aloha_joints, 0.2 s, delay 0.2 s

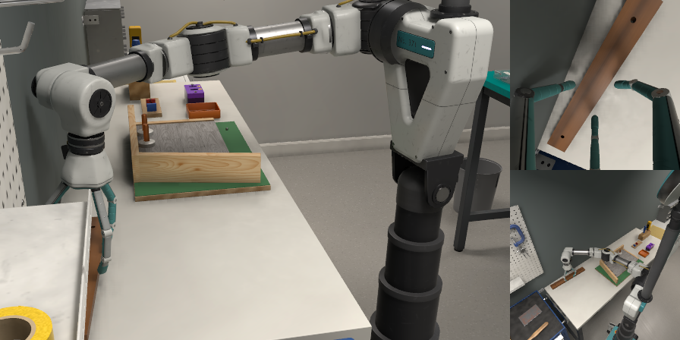R joints 85 11 -83 46 -101 87 49, 703 -17 40, 7 -2 -100, -97 24 -7, 85, tips 0 -49 199, 42 24 199, -42 24 199. Torso joints 418. Base. Camera 782 961 614, -35 -85 -40, -93 37 1
[1.479, 0.190, -1.454, 0.806, -1.770, 1.521, 0.853, 0.48, 0.000, -0.049, 0.199, 0.042, 0.024, 0.199, -0.042, 0.024, 0.199, 0.418, 0.000, 0.000, 0.000]

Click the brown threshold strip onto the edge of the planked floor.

[1.469, 0.191, -1.459, 0.808, -1.778, 1.505, 0.857, 0.49, 0.000, -0.049, 0.199, 0.042, 0.024, 0.199, -0.042, 0.024, 0.199, 0.418, 0.000, 0.000, 0.000]
